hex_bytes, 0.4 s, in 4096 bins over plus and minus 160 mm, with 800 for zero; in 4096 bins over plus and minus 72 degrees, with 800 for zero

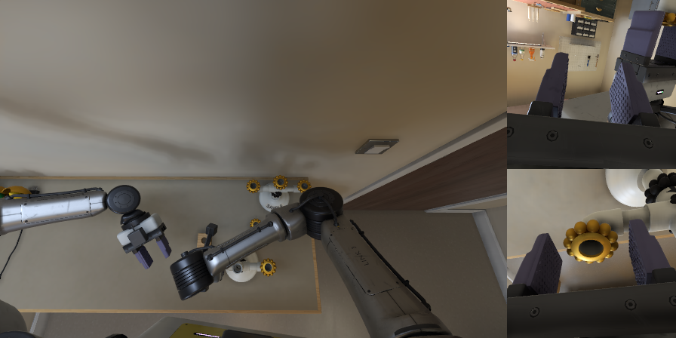R -130 650 -53, 0 100 0, 100 0 -1, 66. L -257 587 -23, 44 43 -79, 87 0 49, 43. Base. Head 7 69. Camera 822, 0 93 36, 100 0 0

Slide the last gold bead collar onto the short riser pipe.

82697E4D28038018C24AF8008008008008008008B7800800800800800
